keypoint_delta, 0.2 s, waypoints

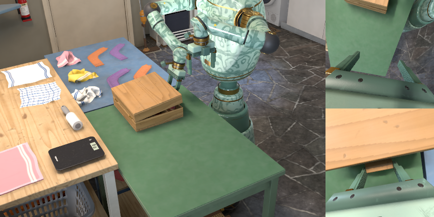R -5 1074 1952, -27 95 -14, -46 0 89, 70. L 128 807 1641, 0 100 0, 89 0 46, 109. Base. Camera 1966, -3 52 85, 100 5 0

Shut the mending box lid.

R498506499501500505505501497 L500500500
